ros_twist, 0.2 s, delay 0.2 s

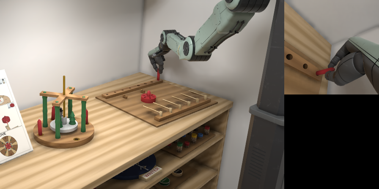R 780 -398 81, 1 -36 -93, 99 -15 7, 0, tips 19 43 149, 21 70 150, 8 52 82, -13 49 73. Base. Camera -594 1101 726, 66 -66 -36, -69 -72 7

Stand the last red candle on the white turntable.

twist: {linear: {x: 0.000, y: 0.002, z: 0.029}, angular: {x: 0.00, y: 0.00, z: 0.00}}
gripper: {position: 0.000}
thumb: {thumb_x: 0.000, thumb_y: 0.000, thumb_z: 0.000}
index: {index_x: 0.000, index_y: 0.000, index_z: 0.000}
middle: {middle_x: 0.000, middle_y: 0.000, middle_z: -0.007}
ring: {ring_x: 0.000, ring_y: 0.004, ring_z: -0.012}
cmd_vel: {linear: {x: 0.000, y: 0.000}, angular: {z: 0.00}}
